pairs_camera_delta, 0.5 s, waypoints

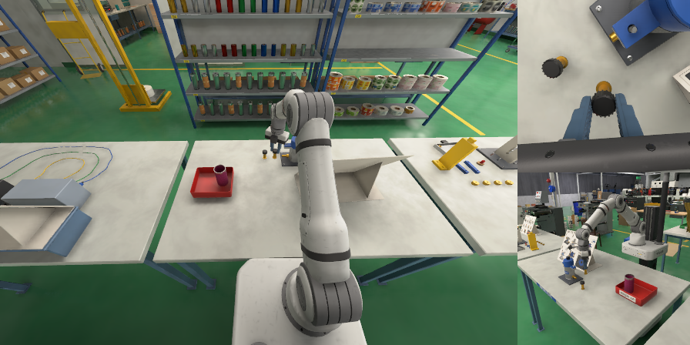R 90 -122 933, -1 66 75, 87 37 -31, 28. Base. Head 0 49. Camera 1604, 0 -66 -75

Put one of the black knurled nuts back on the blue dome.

position x=+120 y=-85 z=-89 rotation rx=-0.1 ry=-1.4 rz=-1.9 grip=-27 | base forward=+0 left=+0 turn_left=+0.0
